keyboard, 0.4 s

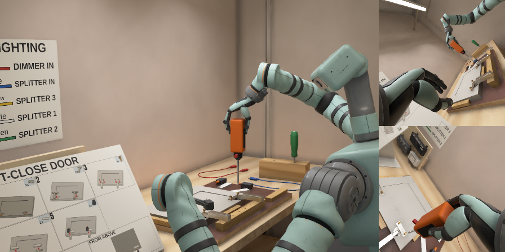R 151 232 1446, 0 100 -1, -93 0 37, 36, tips 14 14 105, 18 62 105, 4 63 105. L -29 343 1084, 0 77 64, 0 64 -77, 22, tips 13 -22 104, 18 -56 105, 4 -57 106. Base. Camera 490, 0 15 99, 100 2 0

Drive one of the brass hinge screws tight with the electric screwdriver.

R> a1 f11 s2 x15
